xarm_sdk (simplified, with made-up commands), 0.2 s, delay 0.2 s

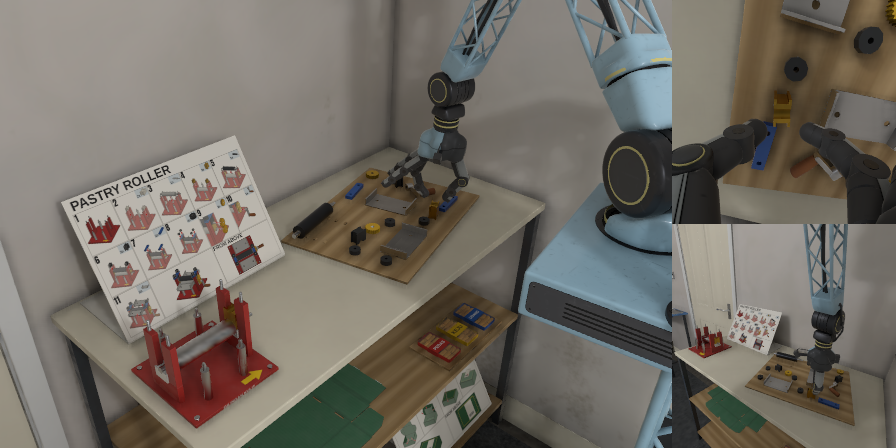R 589 -283 925, 5 1 -100, 95 30 5, 33, tips 0 -30 176, 30 125 157, 0 27 179, -30 125 157. Camera -66 1014 1707, 51 -68 -52, -80 -60 -1
arm.set_servo_cartesian([589.5, -283.0, 925.2, 176.9, 0.4, 107.2])
arm.set_gripper_position(183)
arm.move_thumb(0.0, -29.6, 175.6)
arm.move_index(30.3, 124.7, 157.0)
arm.move_middle(0.0, 26.6, 178.6)
arm.move_ring(-30.3, 124.9, 156.6)

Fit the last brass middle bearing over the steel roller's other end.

arm.set_servo_cartesian([588.3, -282.9, 901.6, 176.9, 0.4, 107.2])
arm.set_gripper_position(166)
arm.move_thumb(0.0, -28.1, 175.5)
arm.move_index(30.3, 124.1, 156.9)
arm.move_middle(0.0, 23.1, 177.6)
